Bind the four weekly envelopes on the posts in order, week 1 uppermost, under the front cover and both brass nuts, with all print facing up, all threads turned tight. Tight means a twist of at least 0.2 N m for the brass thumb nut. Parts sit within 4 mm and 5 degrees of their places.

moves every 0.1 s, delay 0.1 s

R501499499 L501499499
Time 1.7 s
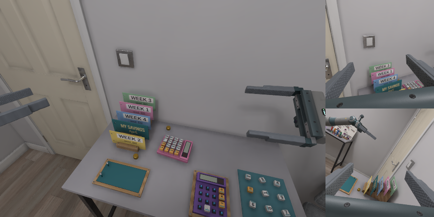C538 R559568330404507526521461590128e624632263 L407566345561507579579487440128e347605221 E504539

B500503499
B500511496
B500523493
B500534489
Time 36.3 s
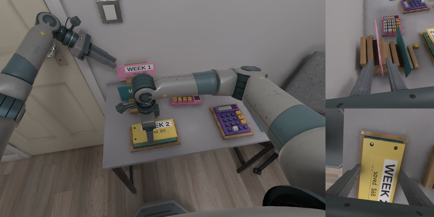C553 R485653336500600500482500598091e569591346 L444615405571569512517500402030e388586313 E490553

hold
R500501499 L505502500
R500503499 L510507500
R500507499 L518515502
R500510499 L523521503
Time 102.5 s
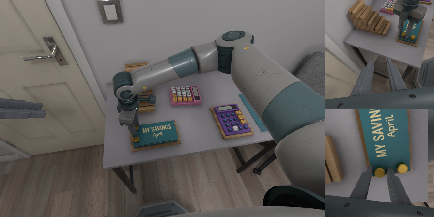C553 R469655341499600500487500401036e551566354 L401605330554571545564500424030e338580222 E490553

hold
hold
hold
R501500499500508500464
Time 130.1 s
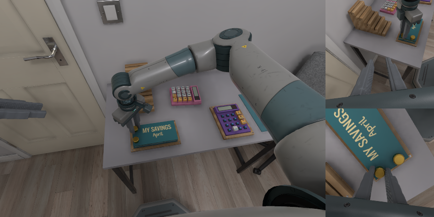C553 R469656341500600500435500424025e550565354 L400605330554571545564500424030e338580222 E490553

R501499499500567500500
R501499499500573500500
R501499499500575500500
R501499499500575500500
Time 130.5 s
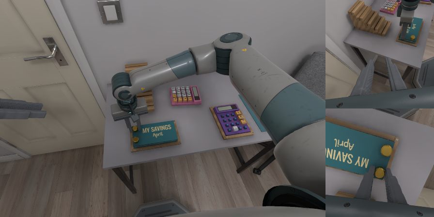C553 R469656341500600500402500480025e550567353 L400606330554571545564500424030e338580222 E490553

R501499500500575500500
R501499499500575500500
R501499499500576500500
R501499499500576500500
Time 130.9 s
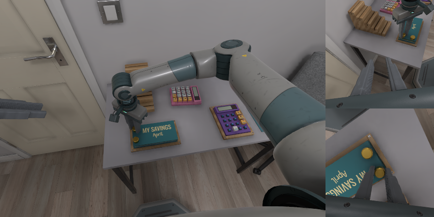C553 R469656341500600500426500567025e552574352 L400606330554571545564500424030e338580222 E490553

R501499499500576500500
R501499499500576500500
R501499499500576500500
R501499499500575500500
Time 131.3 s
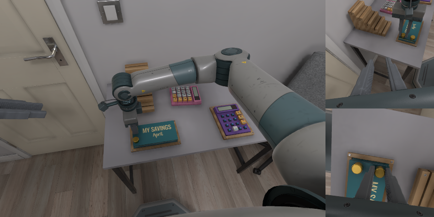C553 R469656341500600500500500600025e553579351 L400606330554571545564500424030e338580222 E490553

R501499499500575500500e499517495
R501499499500575500500
R501499499500576500500
R501499499500576500500
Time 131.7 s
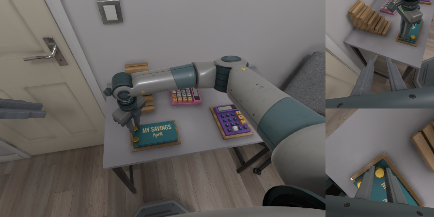C553 R469656341500600500574500567025e553585349 L400606330554571545564500424030e338580222 E490553

R501499499500576500500
R501499499500576500500
R501499499500576500500
R501499499500576500500
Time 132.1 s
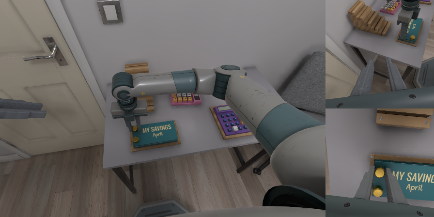C553 R469656341500600500600500490026e554592347 L400605330554571545564500424030e338580222 E490553

R501500499500575500500
R501500500500571500500
R501500499500552500500
hold
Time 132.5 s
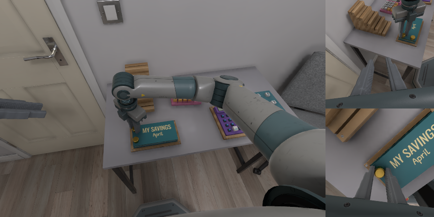C553 R469656341500600500570500428025e554598344 L400605330554571545564500424030e338580222 E490553

hold
hold
hold
R501500499500501500500
